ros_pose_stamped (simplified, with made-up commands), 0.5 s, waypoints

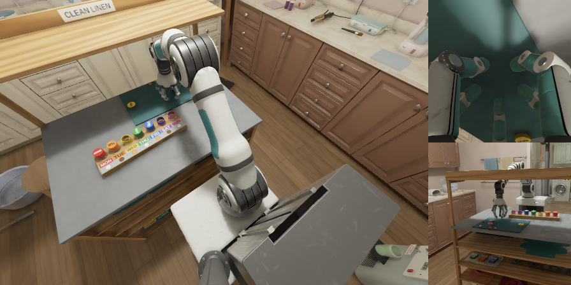R 720 -62 50, 9 0 -100, 0 100 1, 55, tips 0 -35 147, 34 -11 146, 21 29 146, -21 29 146, -34 -11 146. Base. Camera -1 147 676, 43 -30 -85, -58 -82 0
pose: {position: {x: 0.7197, y: -0.0620, z: 0.0500}, orientation: {x: 0.002, y: 0.999, z: 0.002, w: 0.047}}
gripper: {position: 0.0549}
thumb: {thumb_x: 0.0000, thumb_y: -0.0352, thumb_z: 0.1466}
index: {index_x: 0.0339, index_y: -0.0111, index_z: 0.1462}
middle: {middle_x: 0.0207, middle_y: 0.0286, middle_z: 0.1463}
ring: {ring_x: -0.0213, ring_y: 0.0289, ring_z: 0.1460}
little: {little_x: -0.0340, little_y: -0.0111, little_z: 0.1460}
base: {forward: 0.0000, left: 0.0000, turn_left: 0.000}

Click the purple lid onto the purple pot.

pose: {position: {x: 0.7843, y: -0.1106, z: 0.0420}, orientation: {x: 0.023, y: 1.000, z: 0.000, w: 0.012}}
gripper: {position: 0.0553}
thumb: {thumb_x: 0.0000, thumb_y: -0.0359, thumb_z: 0.1466}
index: {index_x: 0.0340, index_y: -0.0112, index_z: 0.1462}
middle: {middle_x: 0.0209, middle_y: 0.0286, middle_z: 0.1463}
ring: {ring_x: -0.0218, ring_y: 0.0291, ring_z: 0.1460}
little: {little_x: -0.0345, little_y: -0.0112, little_z: 0.1460}
